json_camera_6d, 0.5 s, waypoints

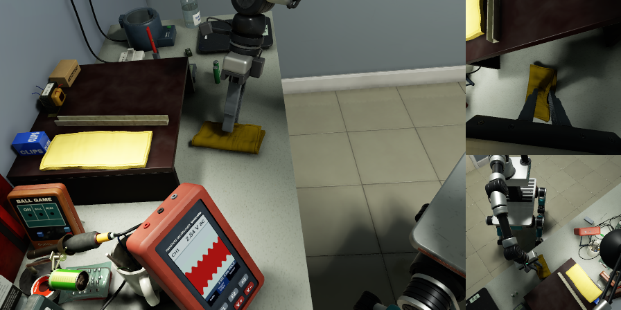R -6 -73 842, -17 84 52, 27 -47 84, 28. Camera 1373, -9 -66 -74
{"arm": {"position": [-0.006, -0.073, 0.842], "rotation": [-0.947, -0.285, 0.151, 0.275, -0.468, 0.840], "gripper": 0.028}}

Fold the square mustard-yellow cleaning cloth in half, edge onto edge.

{"arm": {"position": [0.002, -0.085, 0.868], "rotation": [-0.957, -0.264, 0.123, 0.270, -0.641, 0.718], "gripper": 0.025}}
